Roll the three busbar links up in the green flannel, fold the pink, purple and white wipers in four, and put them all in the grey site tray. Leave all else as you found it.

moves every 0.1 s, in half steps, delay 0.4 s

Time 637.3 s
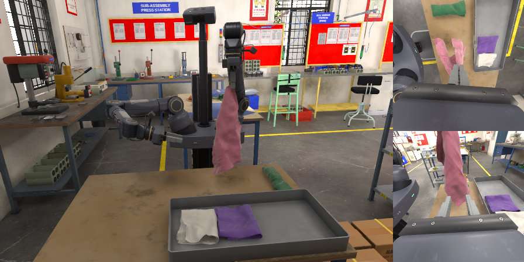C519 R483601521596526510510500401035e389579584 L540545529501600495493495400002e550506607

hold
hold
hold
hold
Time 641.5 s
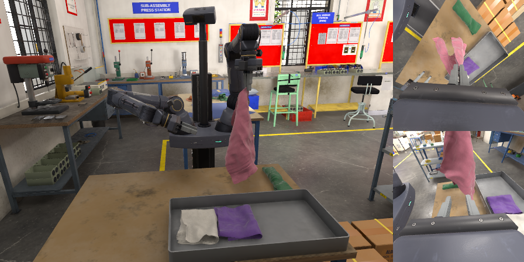C519 R500593528592540503503500400035e393562583 L556548525501600495571496430002e550507605

R523488511499504506500 L524502498500466502500
R523488511499504506500 L524502498500468502500
R523488511 L522500499498470500500
R521490511499502504500 L521500501498472500500
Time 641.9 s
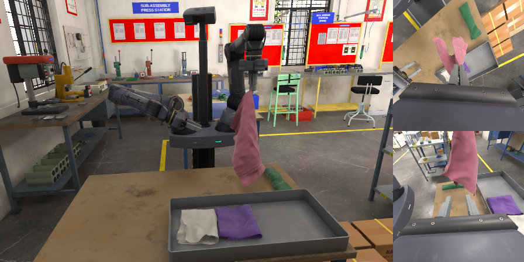C519 R505591530590543501501500400035e395557583 L561548525501600495587497450002e550508604

R519492510499502504500 L516502500500474502500
R518490508499502504500 L516502500500476502500
R516492506501502504500 L516500500500480500500
R514494507 L515500501498482500500
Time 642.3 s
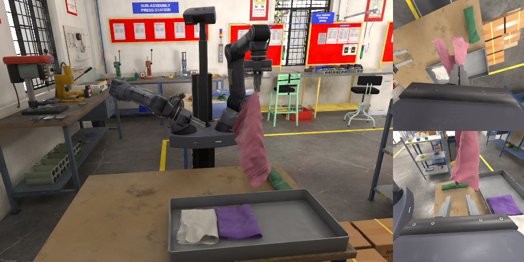C519 R509589531589546499499500400035e398551582 L566549524501600495596498471002e550509602

R510494508500502502500 L511500502498484500500
R508494506 L509500502500488500500
R507496504499500502500 L507498502500492500500
R505498503 L506500501500494502500
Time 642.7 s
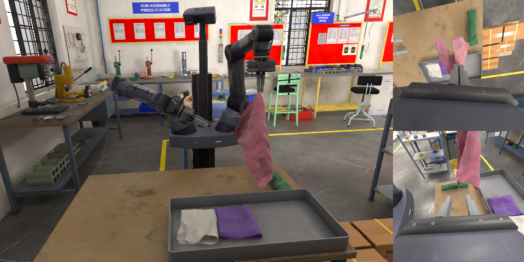C519 R513588533587549498498500400035e400547582 L569549523501600495599498486002e551509600

hold
hold
L499498504
hold
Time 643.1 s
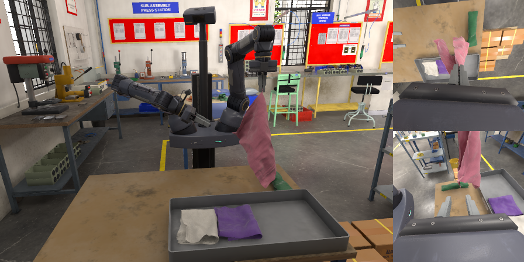C519 R514587533587550497497500400035e402545582 L570549523501600495600499494002e551510600

hold
hold
hold
hold
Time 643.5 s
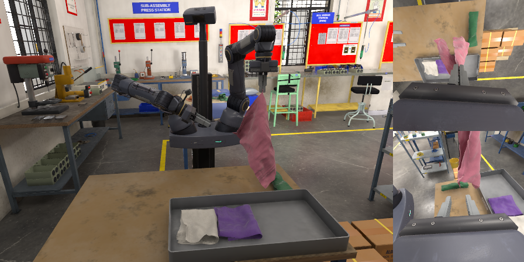C519 R514587533587550497497500400035e402545582 L571549523500600495600499495002e551510600

hold
hold
hold
hold
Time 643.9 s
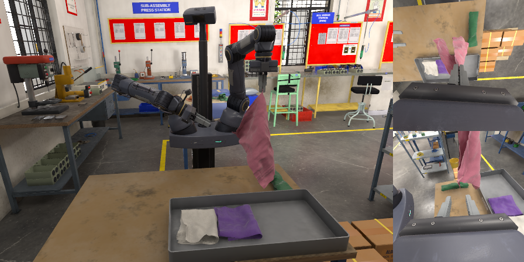C519 R514587533587550497497500400035e402545582 L571549523500600495600499495002e551510600

hold
hold
hold
R505498503502502501500
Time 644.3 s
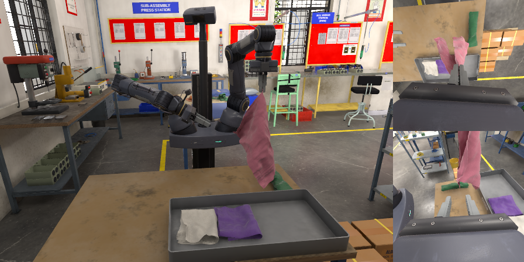C519 R514587533587550497497500400035e402545582 L571549523500600495600499495002e551510600

R507500502507504502500
R511500502513506503500
R514500499518508506500
R520500499522510507500
R524502498525512508500
R528502497529514509500
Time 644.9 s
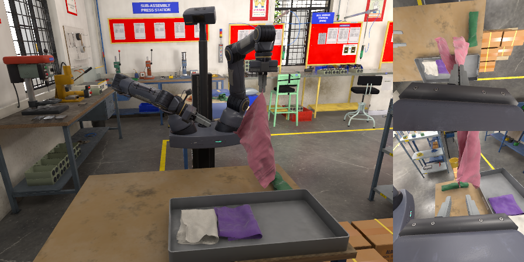C519 R515587533586551497496502400035e403544582 L571549523500600495600499495002e551510600

R530502497531514511500
R533502498533514510500
R533504498533516510500
R534504498533516510500
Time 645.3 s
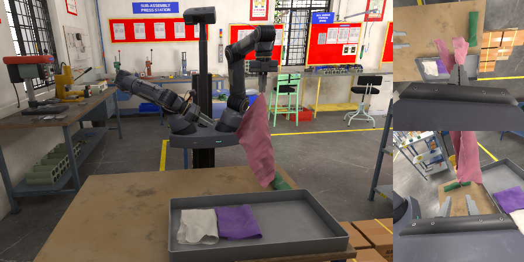C519 R518587533584555499489517402035e408539579 L571549523500600495600499495002e551510600

R535504500531514511500
R535506500529514509500
R533506498527514508500
R531506499524512506500
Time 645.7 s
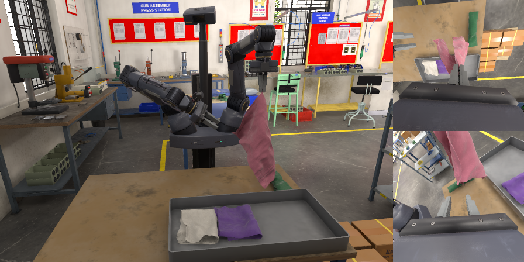C519 R525588532580560505477538410035e417534575 L571549523500600495600499495002e551510600

R531504501520508505493
R530506503514506505500
R526506504509504504500
R524508505
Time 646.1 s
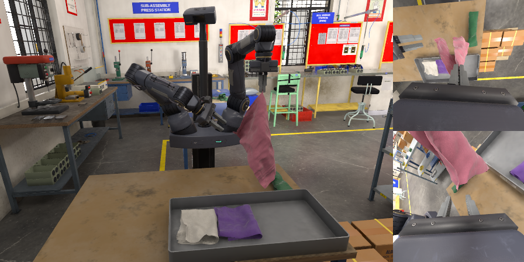C519 R531590531577563510466553422035e426532570 L571549523500600495600499495002e551510600

R524510505
R524514506
R524518506
R522520507
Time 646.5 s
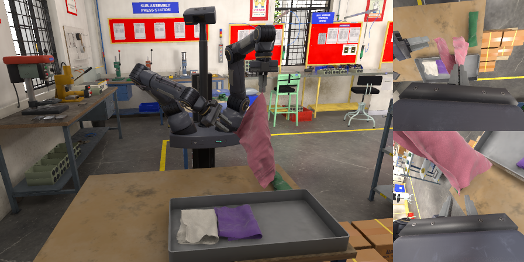C519 R538591531575565514460561432028e432532567 L571549523500600495600499495002e551510600

R522520507
R518518506
R516516506
R512512505
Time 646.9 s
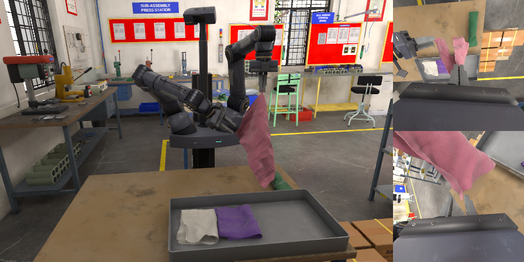C519 R543594531575565514459561432028e436534564 L571549523500600495600499495002e551510600

R507508504
R503502503
hold
hold
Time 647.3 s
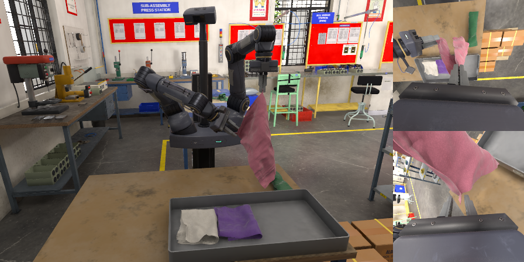C519 R546598532575565514459561432028e439535562 L571549523500600495600499495002e551510600

hold
hold
hold
R499500502
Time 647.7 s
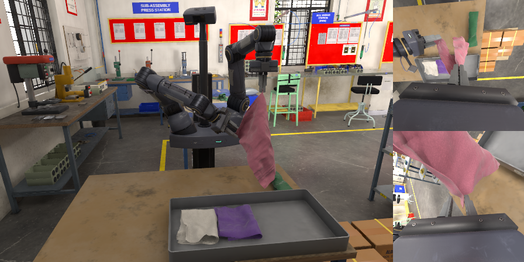C519 R548599533575565514459561432028e439536561 L571549523500600495600499495002e551510600

hold
hold
hold
hold
R499498502500500500495
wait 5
R500500500500500500494
hold
R500500500500500500494
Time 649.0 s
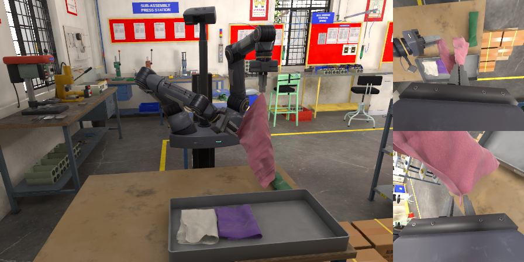C519 R547599533575565514459561432023e439536561 L571549523500600495600499495002e551510600

R498500500
R498502500500500500496
R498502500
R500500500500500500504
